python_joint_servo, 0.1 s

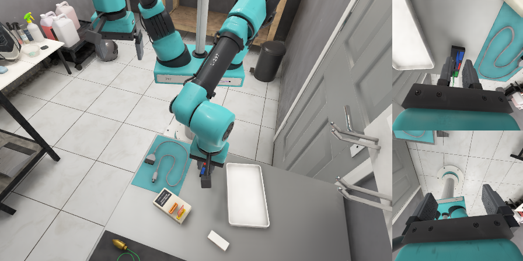R joints -17 12 108 -21 68 27, 510 -241 272, 0 0 -100, 0 -100 0, 94. L joints -22 58 68 -21 63 16, 745 17 61, 0 0 -100, -29 -96 0, 24. Camera 1057 -35 615, -62 3 -78, -1 100 4
right.servo_j([-0.304, 0.211, 1.879, -0.361, 1.184, 0.464])
right.gripper.move(0.094)
left.servo_j([-0.384, 1.014, 1.187, -0.361, 1.108, 0.279])
left.gripper.move(0.024)

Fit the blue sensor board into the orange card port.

left.servo_j([-0.381, 1.018, 1.192, -0.363, 1.099, 0.280])
